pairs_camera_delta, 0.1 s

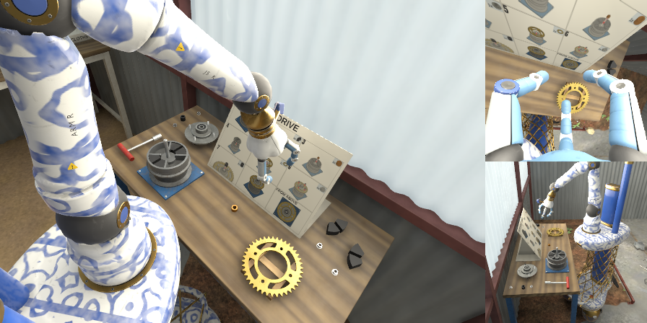R 80 9 698, 25 52 81, 57 60 -56, 62, tips 0 -39 147, 34 19 147, -33 19 147. Base. Camera 756, 7 -69 -72

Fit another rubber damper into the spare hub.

position x=-1 y=-1 z=+0 rotation rx=+0.0 ry=+0.0 rz=+0.0 thumb thumb_x=+0 thumb_y=+0 thumb_z=+0 index index_x=+0 index_y=+0 index_z=+0 middle middle_x=+0 middle_y=+1 middle_z=+0 | base forward=-8 left=-18 turn_left=+0.0
